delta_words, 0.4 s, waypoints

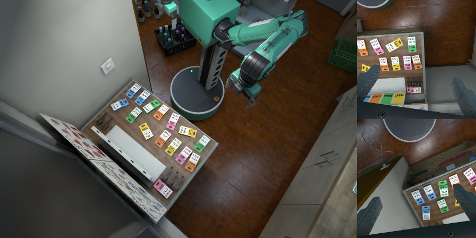R -50 889 916, 0 100 0, 60 0 -80, 110. L 253 791 412, 0 100 0, 60 0 -80, 110. Base. Camera 1441, 1 93 36, 100 -1 0

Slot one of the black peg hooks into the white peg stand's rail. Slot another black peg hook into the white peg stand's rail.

R right 1 near 1 tipaway 0 L right 1 near 1 B517607489
